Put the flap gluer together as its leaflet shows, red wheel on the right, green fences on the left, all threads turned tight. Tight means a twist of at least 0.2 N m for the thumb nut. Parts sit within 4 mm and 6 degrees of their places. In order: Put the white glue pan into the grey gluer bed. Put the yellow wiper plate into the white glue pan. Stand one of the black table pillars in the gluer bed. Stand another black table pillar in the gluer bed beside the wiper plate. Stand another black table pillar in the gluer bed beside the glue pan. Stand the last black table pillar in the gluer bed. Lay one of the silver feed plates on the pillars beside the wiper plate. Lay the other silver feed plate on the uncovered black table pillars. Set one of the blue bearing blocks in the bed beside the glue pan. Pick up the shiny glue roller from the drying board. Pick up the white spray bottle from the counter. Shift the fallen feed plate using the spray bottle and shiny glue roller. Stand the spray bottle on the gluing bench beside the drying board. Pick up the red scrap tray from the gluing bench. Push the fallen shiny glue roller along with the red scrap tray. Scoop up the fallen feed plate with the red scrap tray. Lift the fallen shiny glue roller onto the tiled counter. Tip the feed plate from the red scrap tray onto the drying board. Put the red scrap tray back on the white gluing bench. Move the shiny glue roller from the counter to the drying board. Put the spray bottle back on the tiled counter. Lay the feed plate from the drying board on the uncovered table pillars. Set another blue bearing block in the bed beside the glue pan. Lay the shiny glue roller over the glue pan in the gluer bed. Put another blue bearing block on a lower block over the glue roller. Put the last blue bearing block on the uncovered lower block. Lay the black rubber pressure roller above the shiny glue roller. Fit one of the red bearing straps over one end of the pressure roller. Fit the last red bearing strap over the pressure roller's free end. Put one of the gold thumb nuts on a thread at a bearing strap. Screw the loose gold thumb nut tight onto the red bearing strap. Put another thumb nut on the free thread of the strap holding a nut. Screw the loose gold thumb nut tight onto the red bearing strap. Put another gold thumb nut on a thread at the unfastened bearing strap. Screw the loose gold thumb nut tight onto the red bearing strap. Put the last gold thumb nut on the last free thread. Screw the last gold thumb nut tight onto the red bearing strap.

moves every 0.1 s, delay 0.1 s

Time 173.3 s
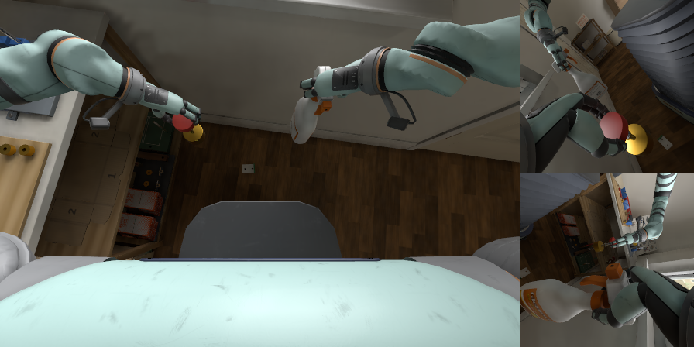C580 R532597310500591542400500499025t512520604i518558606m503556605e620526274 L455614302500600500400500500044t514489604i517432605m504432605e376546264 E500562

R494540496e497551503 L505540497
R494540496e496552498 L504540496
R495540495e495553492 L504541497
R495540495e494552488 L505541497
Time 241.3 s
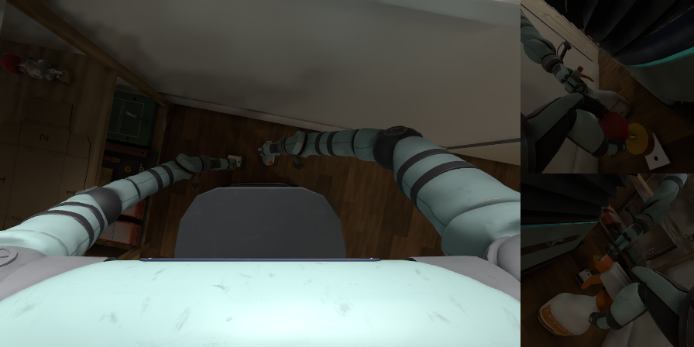C591 R511705270500600505400500495042t513512604i518567605m503568605e572599260 L465710257510599508401511488044t513489604i518432605m504432605e412605229 E500562

hold
Rt500505500i500495500m500495500
hold
Ri500495500
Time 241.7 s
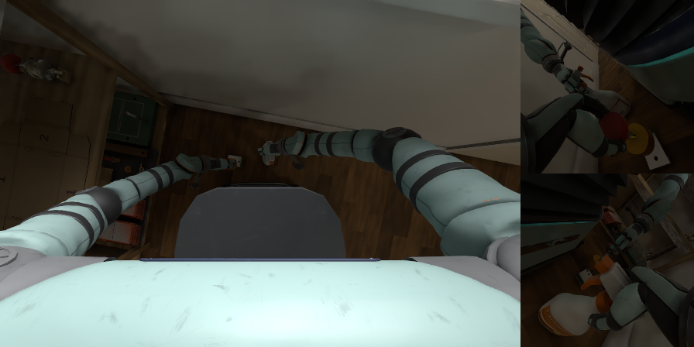C591 R511705270500600505400500495043t513512604i518567605m503567605e572599260 L465710257510599508401511488044t513489604i518432605m504432605e412605229 E500562

Rt500504500i500495500m500496500
Rt500504500i500495500m500496500
Ri500496500m500496500
Rt500504500i500496500m500496500
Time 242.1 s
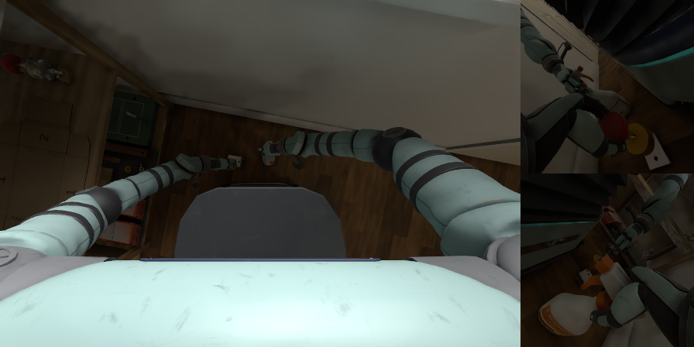C591 R511705270500600505400500495031t513517604i518560605m504561605e572599260 L465710257510599508401511488044t513489604i518432605m504432605e412605229 E500562

Rt500504500i500496500m500496500
Rt500505499m500499499
Rt501518495i499489497m500495498
Rt503530488i499481493m500490496
Rt503533486i499478491m500488496
Rt503532486i499477491m501487496
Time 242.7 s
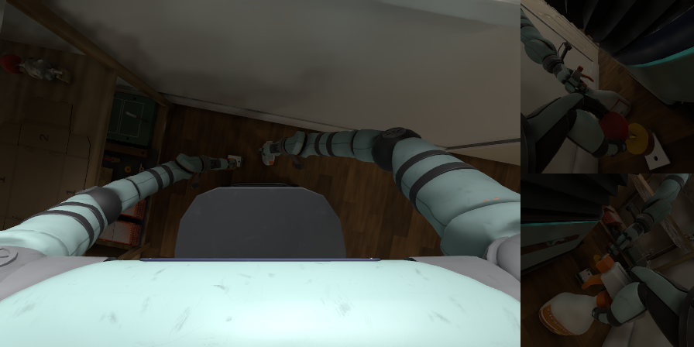C591 R512705270500600505400500495023t513522604i518557605m503558605e572599260 L465710257510599508401511488044t513489604i518432605m504432605e412605229 E500562

Rt502525491i499482494m501490497
Rt502522492i500484495m501492497
hold
hold
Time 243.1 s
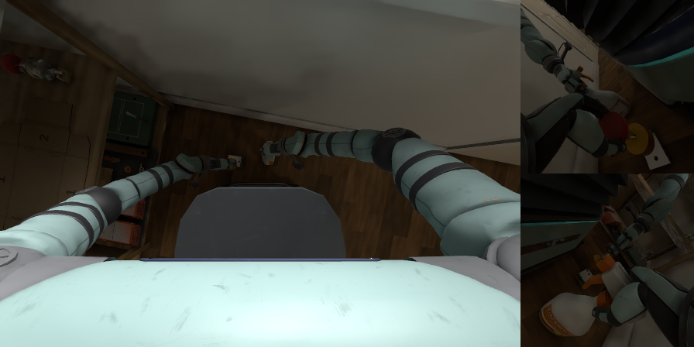C591 R512705270500600505400500495022t513522604i517556605m503557605e572599260 L465710257510599508401511488044t513489604i518432605m504432605e412605229 E500562

hold
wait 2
R500496500
hold
Rt501525491i499483494m500491497
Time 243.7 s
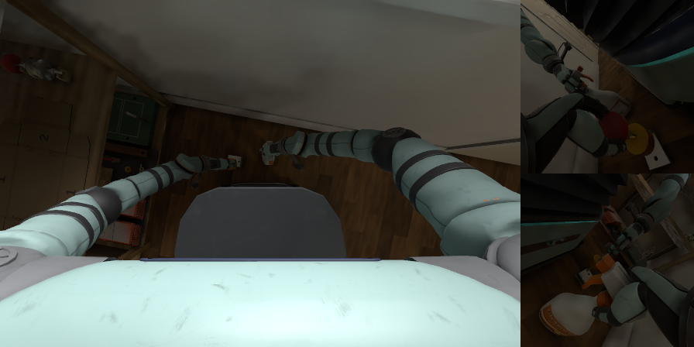C591 R511705270500600505400500495022t513522604i518556605m504557605e572599260 L465710257510599508401511488044t513489604i518432605m504432605e412605229 E500562

Rt502528489i499481493m500490496
Rt503531487i499479492m500489496
R500495499t503532485i500478491m501488495
R500494499 L499497499
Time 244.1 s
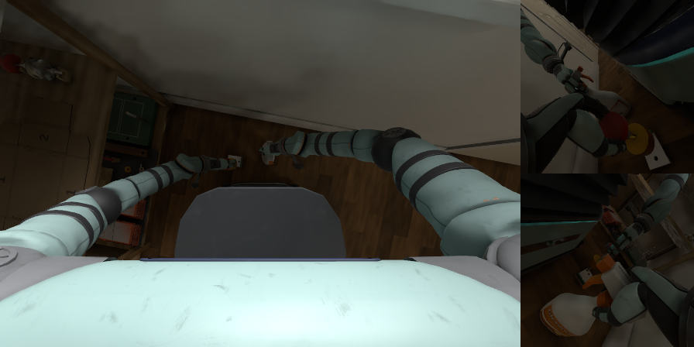C591 R511705270500600505400500495021t513522604i517556605m503557605e572599260 L465710257510599508401511488044t513489604i518432605m504432605e412605229 E500562

R500492500 L498497500500501500500
R501491500 L497498500
R499491500 L496498500500501500500
R495491496500501500500 L495498500500502500500
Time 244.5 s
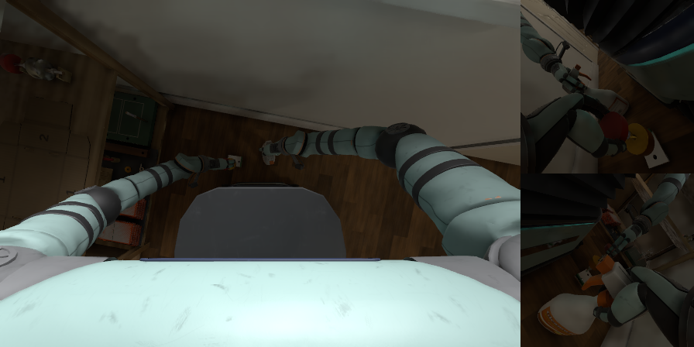C591 R512703270500600505400500495020t512523604i522554605m504558605e573598262 L464710257510599507401511489044t513489604i518432605m504432605e412605229 E500562

R490493493500502500500 L494498501501502500500
R488496493500502501500t506531486i495481492m500486495 L493498501501502500500
R488497492500503501500 L492498501500503500500
R488497492501503500500 L492498501500503500500
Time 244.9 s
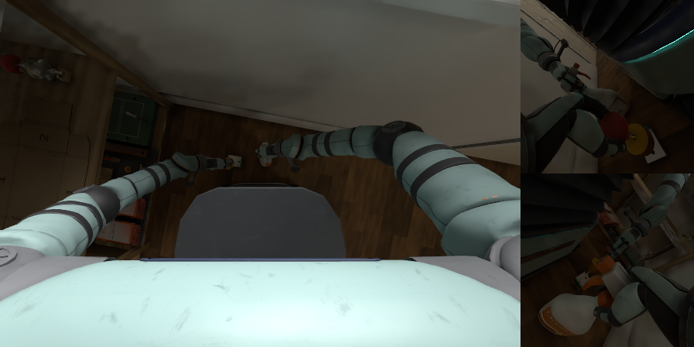C591 R507702267500600505400500498020t512524604i520554605m503558605e571598263 L461710257510599508401511493044t513489604i518432605m504432605e412604230 E500562

R488496492501503500500 L493498500500502500500
R488496492500503501500 L493498500500502500500
R488496492500503501500 L493498501500503500500
R487496491500503500500 L493498501500503500500
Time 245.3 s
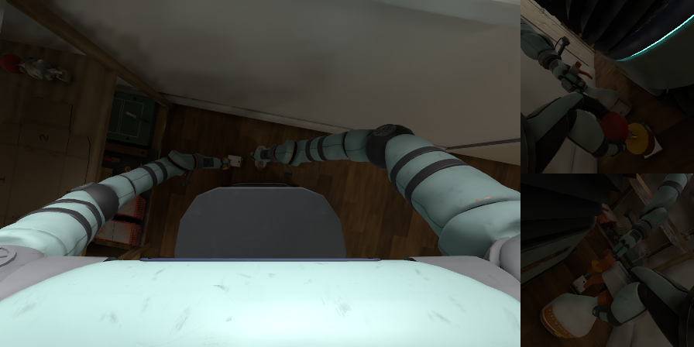C591 R502702264499600505400499503020t513523604i519555605m502557605e568599261 L458711258511599507401511497044t513489604i518432605m504432605e411604231 E500562

R487497491500504500500 L492498501500503500500
R486497491500504500500 L492498501
R486496491501503501500 L492498501501502500500
R486496490501503501500e488503495 L492498501501503500500
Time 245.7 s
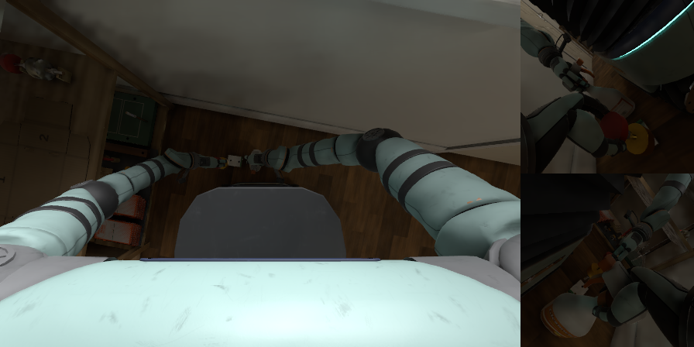C591 R496703260500600505400499509020t514523604i519554605m502557605e564600260 L454711258511599506401511500044t513489604i518432605m504432605e411604233 E500562

R487497491500503500500e487503496 L494498500500503500500
R490496494500503500500e491503496 L496500500
R494496496e495502498 L498503500
R496497497e496502499 L500503500
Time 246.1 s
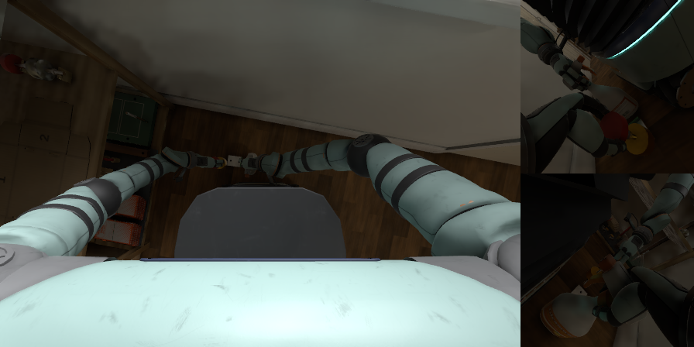C591 R491703257500600505401499513020t514523604i519555605m502557605e560602257 L452713259511599506401511504044t513489604i518432605m504432605e413604234 E500562

R497497497501501501500e496503499 L501503499
R497497497e496502498 L500504500
R496497497500501500500e495502498 L500504500e520506507
R496497497e495502498 L501504499e522506508
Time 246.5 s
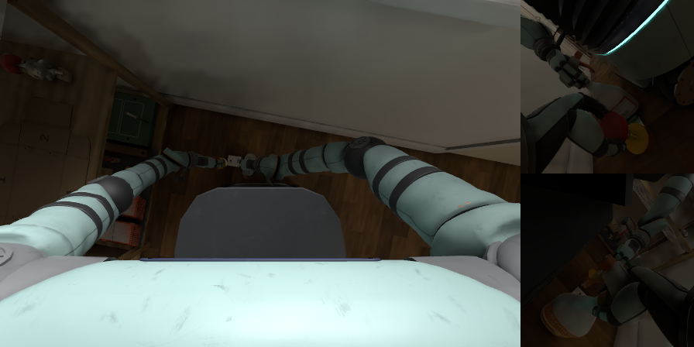C591 R489704256499600506401498514020t514523604i519554605m502557605e558602256 L452716259512599506401511504044t513489604i518432605m504432605e418606235 E500562

R496496497500501500500e496502499 L501502499e522505508
Re498501500 L500499500e514503506
Le506502503
Re499501502 Le501502502
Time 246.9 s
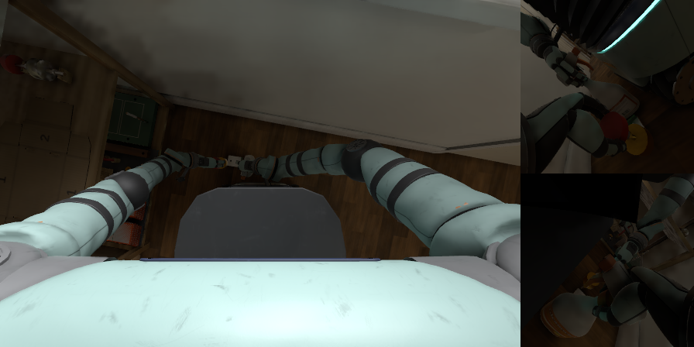C591 R488704255500600505401499516020t514523604i519554605m502557605e557603255 L452718259512599506401511504044t513489604i518432605m504432605e426608238 E500562

Rt503531486i498479491m502487494 Le500502502
L500497500e500502502
Le500502501
Le500502501
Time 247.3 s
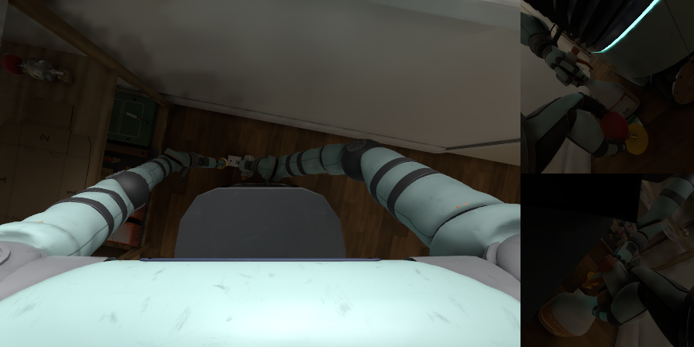C591 R488704255500600505401499516019t514523604i522553605m503557605e557603255 L452718259511599506401511504044t513489604i518432605m504432605e427608238 E500562

Le501501501
Le501501502
Ri495479490 Le500501502
Le500501501
